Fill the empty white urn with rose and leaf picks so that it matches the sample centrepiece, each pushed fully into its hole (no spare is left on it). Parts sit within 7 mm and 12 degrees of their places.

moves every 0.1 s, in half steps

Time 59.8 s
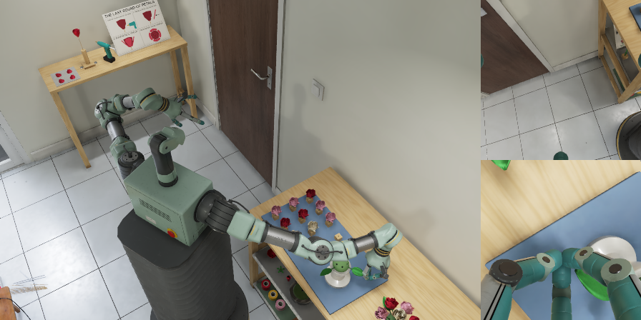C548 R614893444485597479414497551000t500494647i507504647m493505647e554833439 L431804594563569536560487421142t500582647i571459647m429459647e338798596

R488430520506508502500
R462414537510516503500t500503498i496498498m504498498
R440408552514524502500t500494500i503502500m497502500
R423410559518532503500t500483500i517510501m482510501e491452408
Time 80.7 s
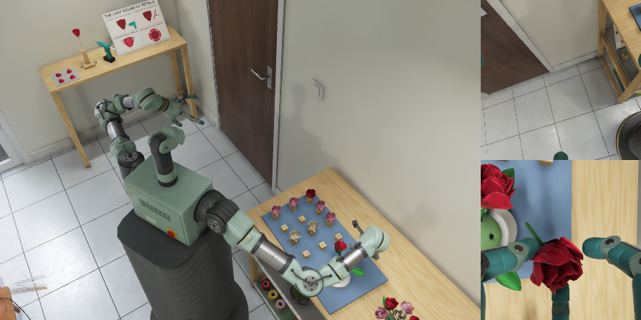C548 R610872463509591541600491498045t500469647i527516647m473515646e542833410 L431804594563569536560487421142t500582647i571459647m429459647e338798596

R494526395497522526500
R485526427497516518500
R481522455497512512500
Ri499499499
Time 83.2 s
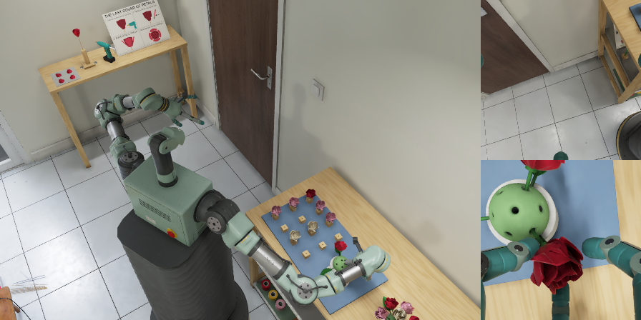C548 R601883451497592539599508488045t500469647i526515646m473515646e537836404 L431804594563569536560487421142t500582647i571459647m429459647e338798596

R494502500t500499500i501500500m499501500
R497502497t500497500i502501500m498501500
R499502498t500496500i503502500m497502500
Rt500494500i505503500m495503500
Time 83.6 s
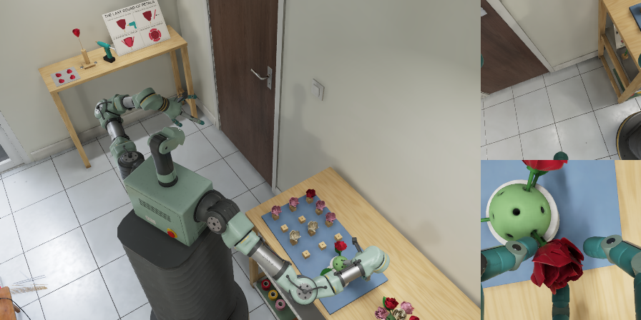C548 R601884451497592539599508488049t500467647i528516646m472516646e537837404 L431804594563569536560487421142t500582647i571459647m429459647e338798596

Rt500495500i505503500
hold
Rm498501500
hold
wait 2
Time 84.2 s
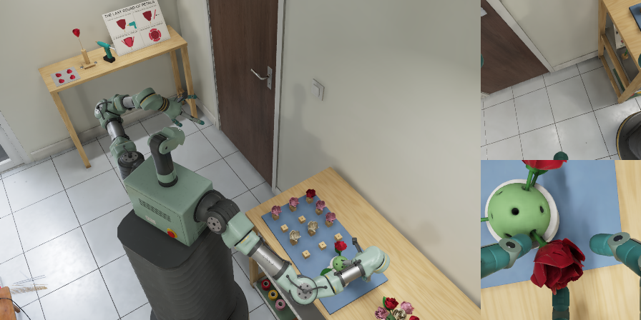C548 R601884451497592539599508488060t500462647i533519646m467519646e537837405 L431804594563569536560487421142t500582647i571459647m429459647e338798596

hold
R496496499
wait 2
R495488496
R496476493
R498458485e504482493
R499444481498500499500e507472490
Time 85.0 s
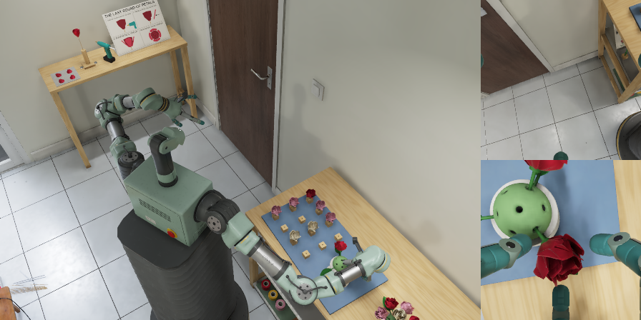C548 R601881450497592539599508488060t500462647i533519646m467519646e537836404 L431804594563569536560487421142t500582647i571459647m429459647e338798596

R493430496499498498500e508466488
R483422522497496495500e508464488
R468426562497488487500e506476493
R456438596496482478500e506486500
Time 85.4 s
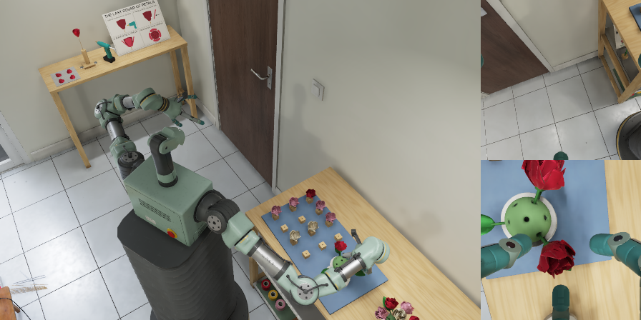C548 R599870454500593537599504491060t500462647i533519646m467519646e537831401 L431804594563569536560487421142t500582647i571459647m429459647e338798596

R450458619494476471500e509498511
R448478631493472467500e513506520
R447498635494468463500
R447514635494466463500
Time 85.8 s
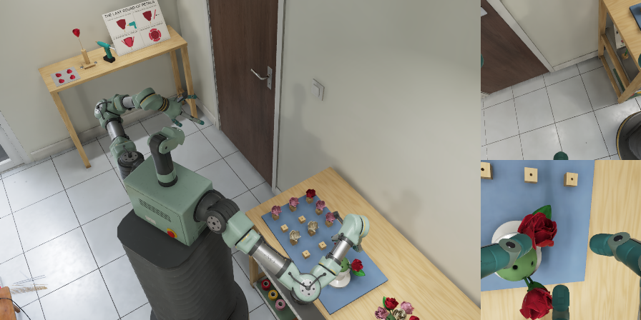C548 R592867474511594534599486506060t500462647i533519646m467519646e539831404 L431804594563569536560487421142t500582647i571459647m429459647e338798596

R448528633496466462500e519526545
R450538631496466462500e518538555
R451548630498466462500e510560567
R451554628498468462500e502578580
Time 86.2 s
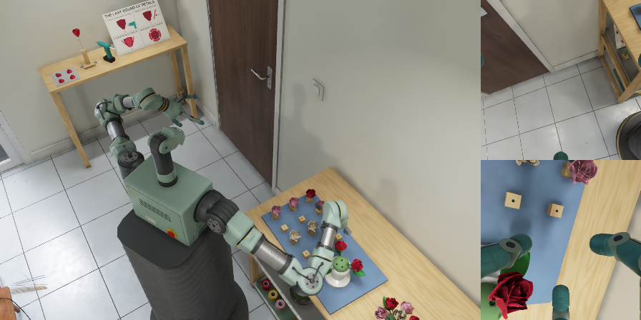C548 R585874494524591534591467524060t500462647i533519646m467519646e542836411 L431804594563569536560487421142t500582647i571459647m429459647e338798596

R454558626499468460500e490594588
R454562626499470460500e477604595
R453564624499472460500e466610598
R453566624501476461500e453608599
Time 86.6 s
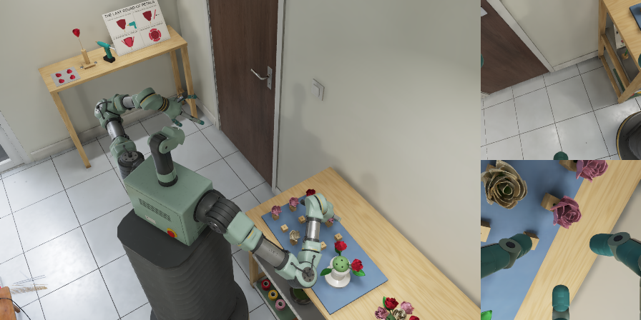C548 R579884514537585537578450538060t500462647i533519646m467519646e539851425 L431804594563569536560487421142t500582647i571459647m429459647e338798596

R454568620501478459500
R457568617503482459500
R463562602504486464500
R472554586502490469500
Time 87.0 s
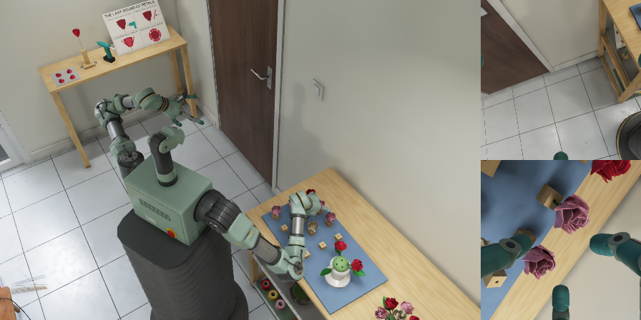C548 R573894532549576542562435544060t500462647i533519646m467519646e531866439 L431804594563569536560487421142t500582647i571459647m429459647e338798596

R483540562502494478500
R492528542502498484500
R498516520
R500508508502500494500
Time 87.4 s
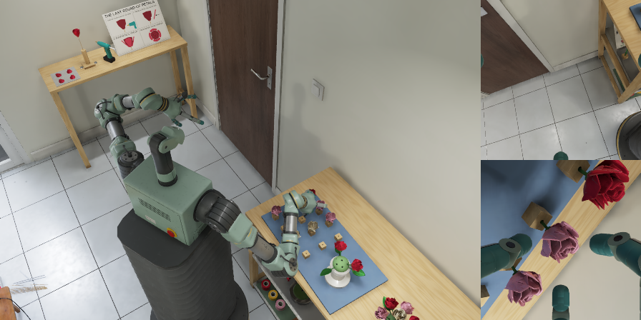C548 R572899539555571544556430545060t500462647i533519646m467519646e526871445 L431804594563569536560487421142t500582647i571459647m429459647e338798596

hold
hold
hold
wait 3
R503498497
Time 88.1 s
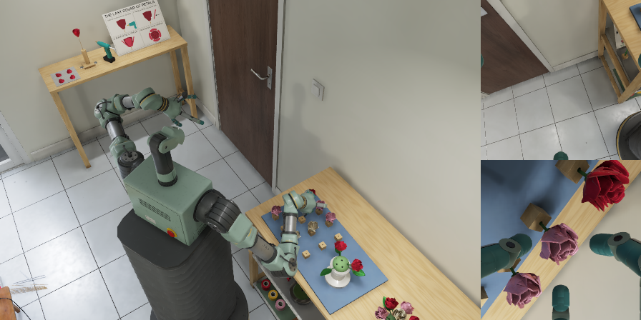C548 R572899539555571544555429544060t500462647i533519646m467519646e525871445 L431804594563569536560487421142t500582647i571459647m429459647e338798596

hold
hold
R501498496
hold
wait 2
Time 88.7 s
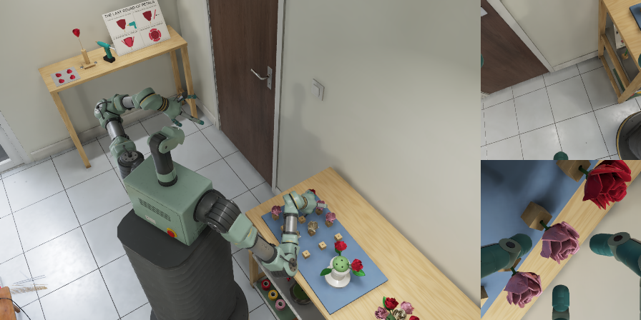C548 R572900539555571544555429544060t500462647i533519646m467519646e526871445 L431804594563569536560487421142t500582647i571459647m429459647e338798596

R502502501
R505506504
R512514510
R518522516
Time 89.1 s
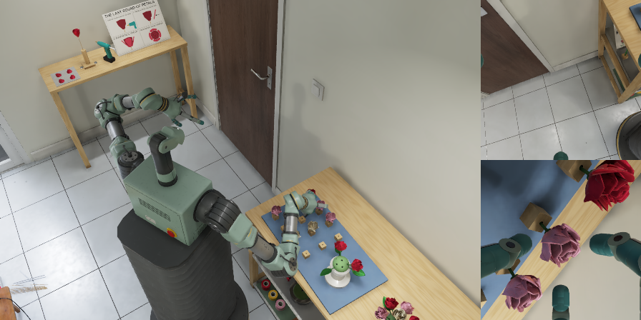C548 R573901540556571544555429544060t500462647i533519646m467519646e526871446 L431804594563569536560487421142t500582647i571459647m429459647e338798596

R524528519
R526530520
R523526515
R516518511
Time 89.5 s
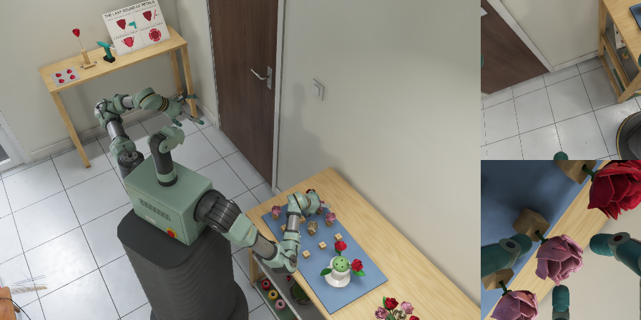C548 R577906543555571544555429544060t500462647i533519646m467519646e526871449 L431804594563569536560487421142t500582647i571459647m429459647e338798596

hold
hold
hold
Rt500504500i497498500m503498500
Rt500511500i491495500m510495500
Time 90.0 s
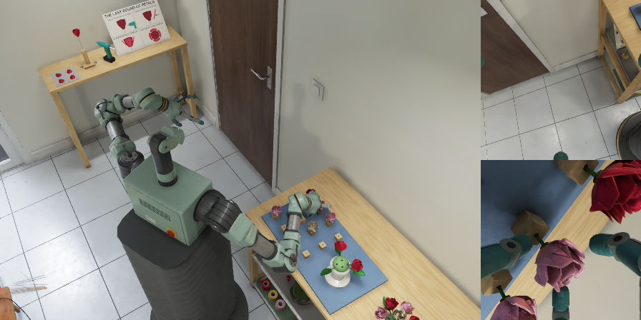C548 R578907544555571544555429544057t500464647i532518646m468518646e526871450 L431804594563569536560487421142t500582647i571459647m429459647e338798596

R501498498t500502500i498499500m502499500
Rt500502500i498499500m501499500
Rt500504500i496498500m504498500
Rt500505500i496498500m504498500
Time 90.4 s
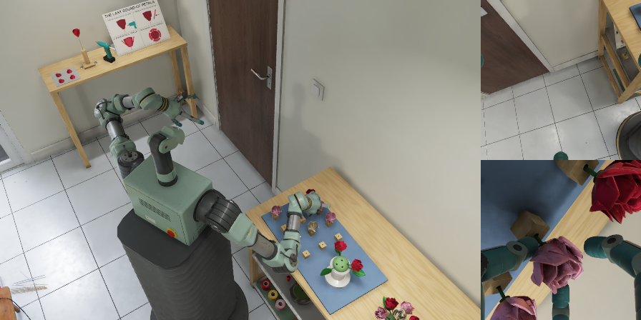C548 R578907544555571544555429544046t500470647i527516647m473516646e526871450 L431804594563569536560487421142t500582647i571459647m429459647e338798596

Rt500505500i496498500m504498500
Rt500502499i498499499m502499499
hold
hold
R499486498501498502500
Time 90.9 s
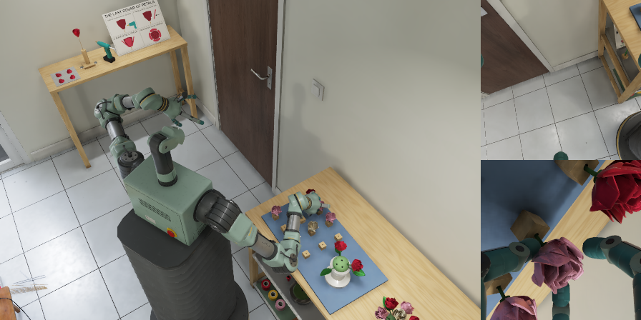C548 R578907544555571544555429544045t500470647i527516646m473516646e526871450 L431804594563569536560487421142t500582647i571459647m429459647e338798596

R499474498
R501454498
R503434497
R515414485497502503500
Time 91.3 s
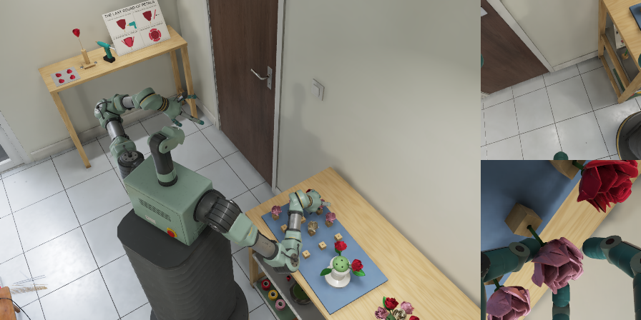C548 R578902543554571545555430545045t500470647i527516646m473516646e528870449 L431804594563569536560487421142t500582647i571459647m429459647e338798596

R530400473492502508500e549458503
R552400450485504517500e566438502
R570408428476506525500
R580422406470508531500
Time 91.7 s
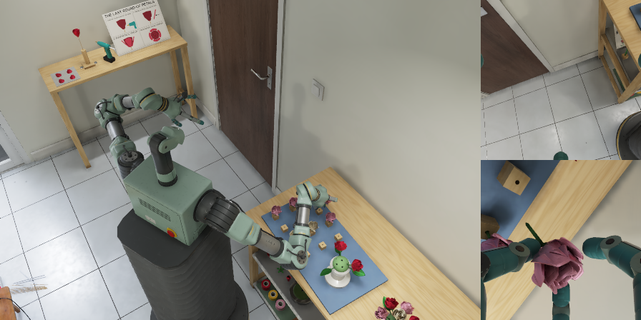C548 R584887537550577539561437548045t500470647i527516646m473516646e537862449 L431804594563569536560487421142t500582647i571459647m429459647e338798596

R582434392466508532500
R579446381465508534500
R573456375465510534500
R566464369467510536500
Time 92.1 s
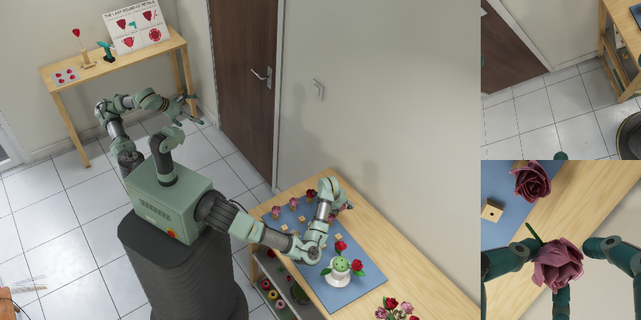C548 R597879520537591521572458554045t500470647i527516646m473516646e547848446 L431804594563569536560487421142t500582647i571459647m429459647e338798596

R561468364469512537500
R554474359471512537500
R547480357475510539500
R537486355478510540500e524444482
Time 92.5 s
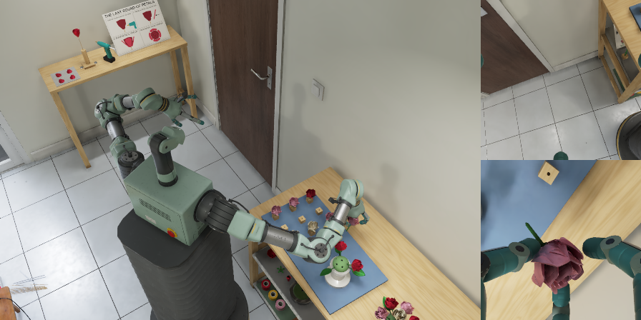C548 R606876498518598504582482555045t500470647i527516646m473516646e553836441 L431804594563569536560487421142t500582647i571459647m429459647e338798596

R528490358482510541500
R516498371487508538500
R506504390490506535500
R496508420495504526500
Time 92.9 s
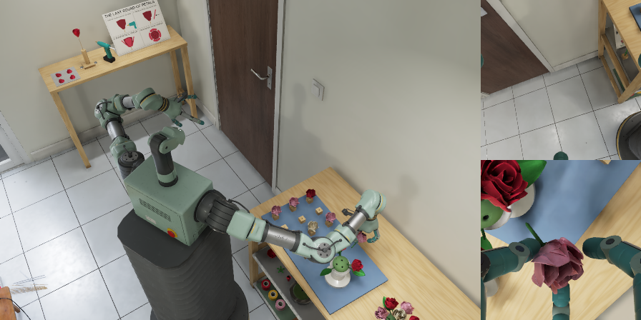C548 R609876477497600496586504551045t500470647i527516646m473516646e555829437 L431804594563569536560487421142t500582647i571459647m429459647e338798596

R490510447497502518500
R489506472
hold
hold
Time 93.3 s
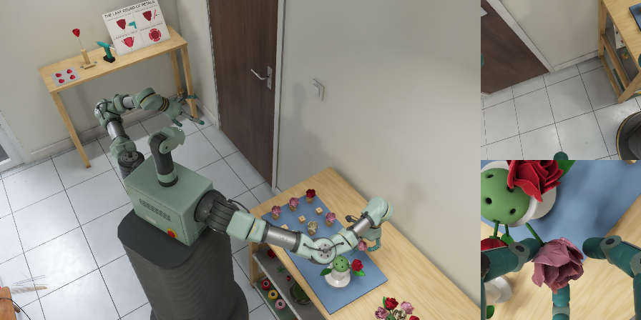C548 R608877470489599495585512551045t500470647i527516646m473516646e555827436 L431804594563569536560487421142t500582647i571459647m429459647e338798596

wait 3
R496496499
R494496500
hold
hold
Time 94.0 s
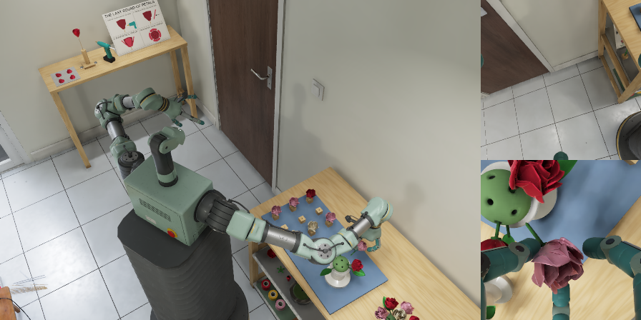C548 R608877470489599495585512551045t500470647i527516646m473516646e555827435 L431804594563569536560487421142t500582647i571459647m429459647e338798596

hold
hold
R490498497498500501500
R487498496497500503500
R479500494496500507500
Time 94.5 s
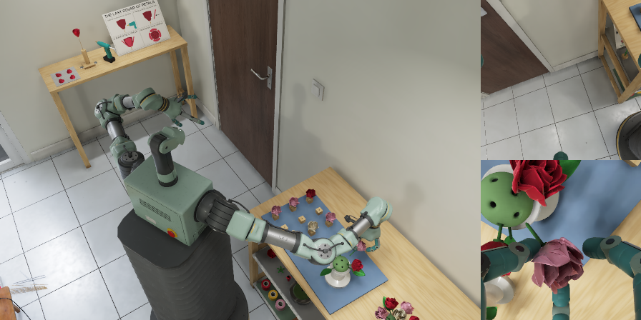C548 R607877470488599494585513550045t500470647i527516646m473516646e555827435 L431804594563569536560487421142t500582647i571459647m429459647e338798596

R477504493494500507500
R479508492
R488510490497500503500
R493512490
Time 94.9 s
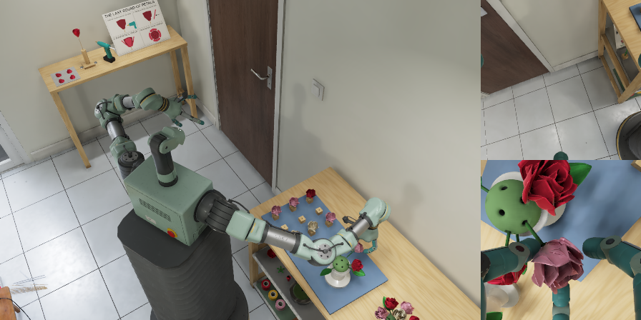C548 R604879469486599491585517550045t500470647i527516646m473516646e555827434 L431804594563569536560487421142t500582647i571459647m429459647e338798596

R494512490
R492512492
R486510492
R482510491
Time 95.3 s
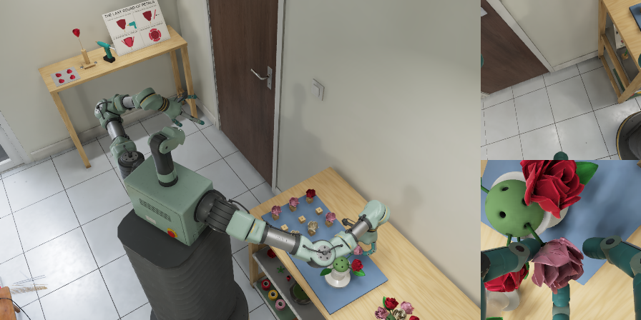C548 R603881468485598491585517550045t500470646i527516646m473516646e554828433 L431804594563569536560487421142t500582647i571459647m429459647e338798596

R480510490
R482508491
R484508491t500501500m501499500
R489506495i499500500
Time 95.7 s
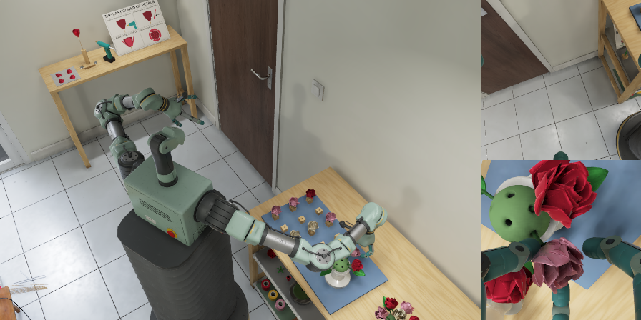C548 R601883467485599491585517550045t500470647i527516646m473516646e553828430 L431804594563569536560487421142t500582647i571459647m429459647e338798596

Rt500499500i501500500m499500500
R498502499t500498500i502501500m498501500
R500502500t500496500i504502500m497502500
Rt500493500i505503500m495503500
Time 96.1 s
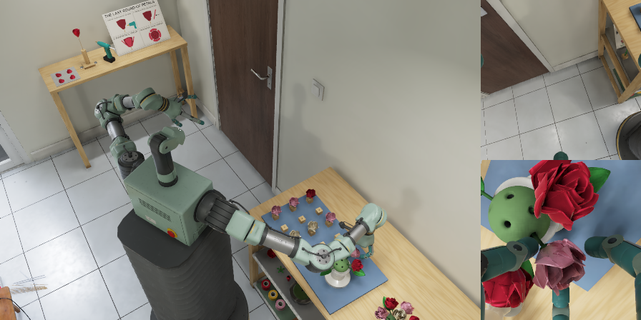C548 R601884467485598491585517550050t500467647i529517646m471517646e553829429 L431804594563569536560487421142t500582647i571459647m429459647e338798596

Rt500494500
Ri503502500
Rt500498500
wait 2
R498488501m499500500e502504509
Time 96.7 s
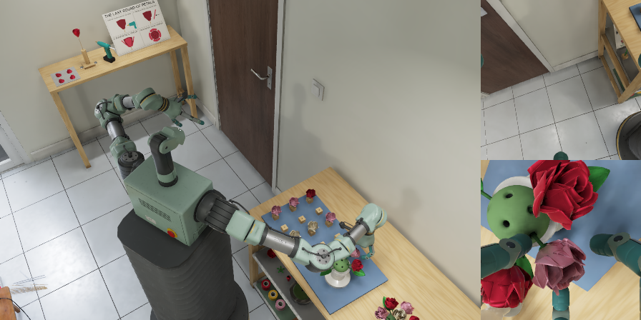C548 R601884467485598491585517550060t500462647i533519646m467519646e553829430 L431804594563569536560487421142t500582647i571459647m429459647e338798596

R499476502e504498509
R503456503
R504440507501500498500
R496430528503500497500
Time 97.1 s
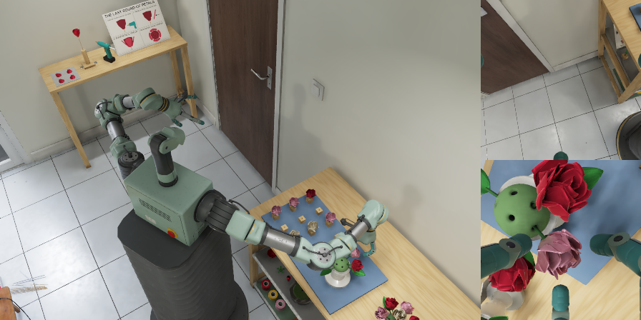C548 R602878468486599491585517550060t500462647i533519646m467519646e554827430 L431804594563569536560487421142t500582647i571459647m429459647e338798596

R483432553505496495500
R464444583512488489500
R449462606519480485500e500512515
R439480620524474480500e493536517
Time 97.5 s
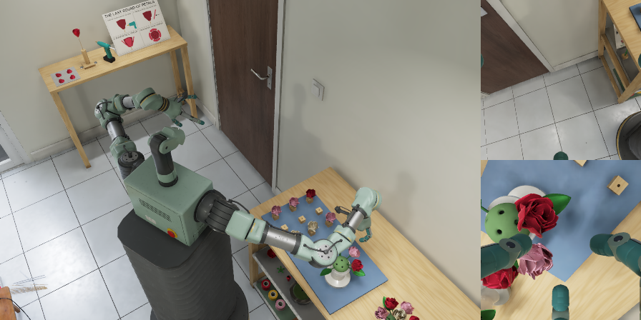C548 R597870481492600497582508557060t500462647i533519646m467519646e555824431 L431804594563569536560487421142t500582647i571459647m429459647e338798596

R433496627527470477500e487554523
R435506627528468475500e483568532
R435516627530466475500
R437524626530464475500
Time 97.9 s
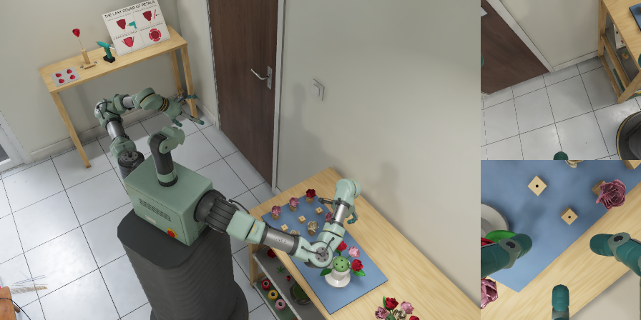C548 R588872501505599511571489570060t500462647i533519646m467519646e553833435 L431804594563569536560487421142t500582647i571459647m429459647e338798596

R438530624530464475500e463598556
R439536622530464473500e453606562
R440542618532466476500e442610565
R443548615532466476500
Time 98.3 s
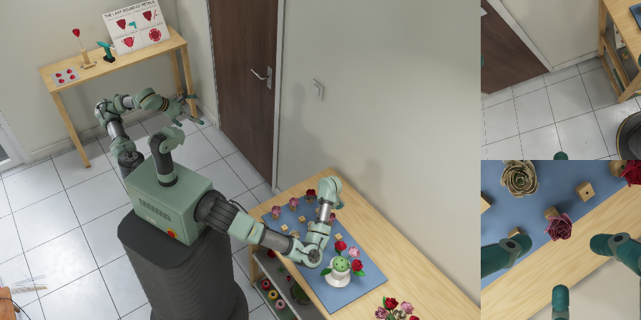C548 R579878521514595529553468578060t500462647i533519646m467519646e547848443 L431804594563569536560487421142t500582647i571459647m429459647e338798596

R446552609534466476500
R449558606535466479500
R453562601535466479500
R456564596537468479500
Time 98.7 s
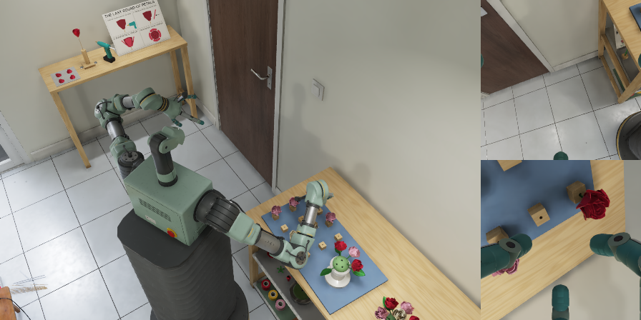C548 R572887539516586548534449579060t500462647i533519646m467519646e535864451 L431804594563569536560487421142t500582647i571459647m429459647e338798596

R463566587536470481500
R471562575533474485500e428558527
R481554561529478485500
R490540543522484489500
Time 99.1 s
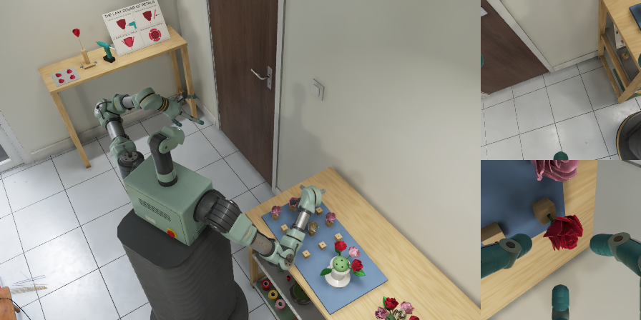C548 R567896551515575565518434573060t500462647i533519646m467519646e524873456 L431804594563569536560487421142t500582647i571459647m429459647e338798596

R496528528517490492500
R498516514509494496500
R498506506
hold
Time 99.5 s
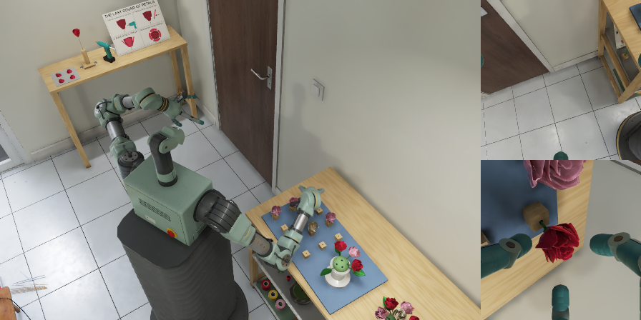C548 R567899554514571569514429570060t500462647i533519646m467519646e521875457 L431804594563569536560487421142t500582647i571459647m429459647e338798596

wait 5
R501498498
hold
hold
R501496498
hold
hold
R500500500
R500506506
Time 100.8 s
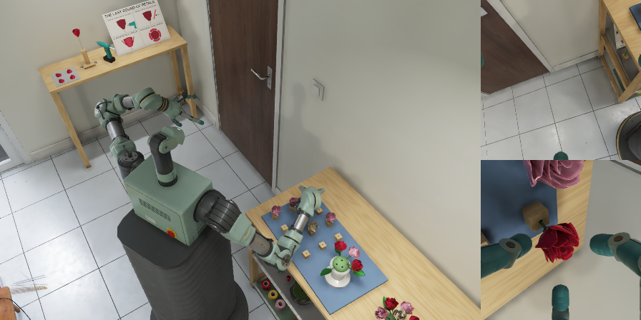C548 R567899554514571569514429569060t500462647i533519646m467519646e521875457 L431804594563569536560487421142t500582647i571459647m429459647e338798596

R502516515
R504524522
R505528526
R506530529
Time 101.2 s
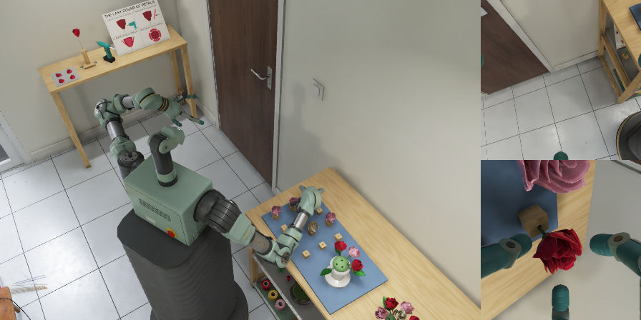C548 R568903558514571569514430570060t500462647i533519646m467519646e520876460 L431804594563569536560487421142t500582647i571459647m429459647e338798596

R503524526
R503518518
R502510509
hold
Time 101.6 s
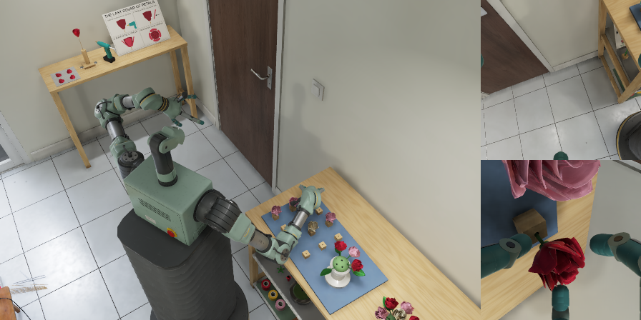C548 R568907561514571569514430570060t500462647i533519646m467519646e520876463 L431804594563569536560487421142t500582647i571459647m429459647e338798596

hold
Rt500505500i497498500m504498500
Rt500511500i491494500m510495500
Rt500502500i498498500m502499500
Rt500502500i498499500m502499500
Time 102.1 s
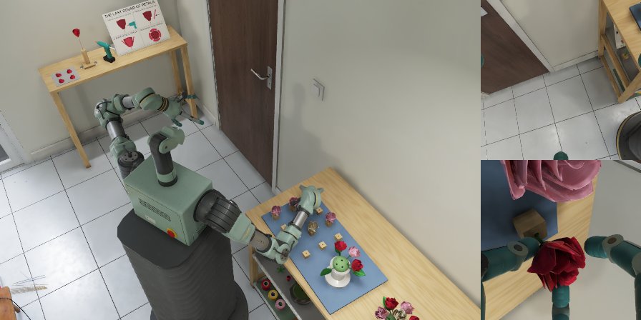C548 R568907561514571569514429569047t500469647i528516647m472516647e520876464 L431804594563569536560487421142t500582647i571459647m429459647e338798596

Rt500501500i499500500m501500500
Rt500504499i497498499m503498499
hold
Rt500501500i496498500m504498500
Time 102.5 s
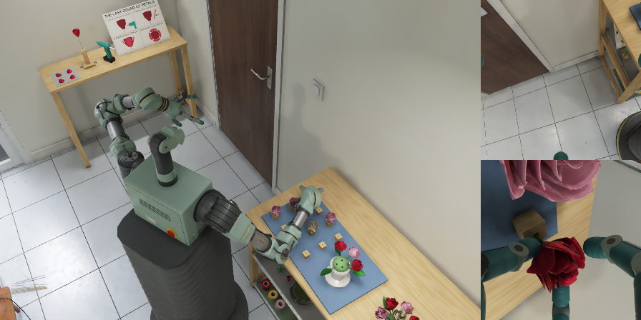C548 R568907561514571569514429569046t500470646i527516646m473516646e520876464 L431804594563569536560487421142t500582647i571459647m429459647e338798596

Rt500502500i498499500m502499500
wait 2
R499488498502498501500
R499476498
R499456498
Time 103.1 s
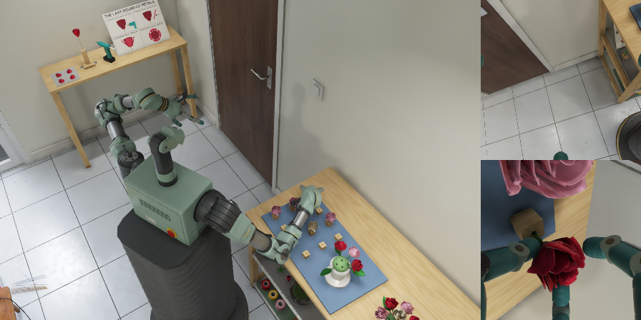C548 R568905561513570570514429569046t500470647i527516647m473516647e520875463 L431804594563569536560487421142t500582647i571459647m429459647e338798596

R500440492
R502430469501500498500e518490480
R505428439502500494500e516492451
R504432405505500489500e509496415
